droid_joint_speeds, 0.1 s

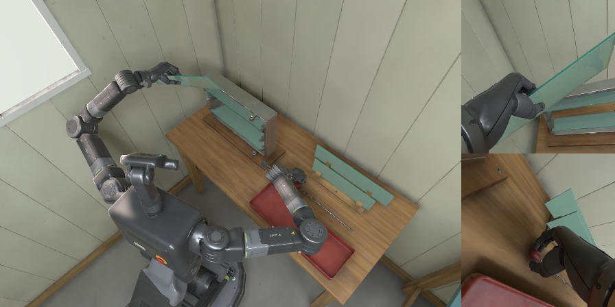R joints 82 57 -87 107 37 -83 69, 536 -335 19, -9 -26 -96, 95 -31 0, 29, tips 15 25 124, 24 69 125, 6 68 125, -10 40 62, -22 40 55. L joints 128 64 -80 104 82 -58 50, 556 239 454, 44 -39 -81, -88 1 -48, 0, tips 15 -37 124, 21 -53 125, 4 -51 126, -12 -50 120, -27 -48 109. Torso joints 187. Base. Camera -104 -483 1260, 44 35 -83, 49 -87 -10

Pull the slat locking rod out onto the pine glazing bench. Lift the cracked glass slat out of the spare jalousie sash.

[0.27, 0.04, -0.13, 0.06, 0.17, -0.05, -0.02, 0.67, 0.000, 0.000, 0.000, 0.000, 0.000, 0.000, 0.000, 0.000, 0.000, 0.000, -0.002, 0.013, 0.000, 0.000, 0.000, 0.00, 0.00, 0.00, 0.00, 0.00, 0.00, 0.00, 1.00, 0.000, 0.000, 0.000, 0.000, 0.000, 0.000, 0.000, 0.000, 0.000, 0.000, 0.000, 0.000, 0.000, 0.000, 0.000, 0.002, 0.000, 0.000, 0.00]
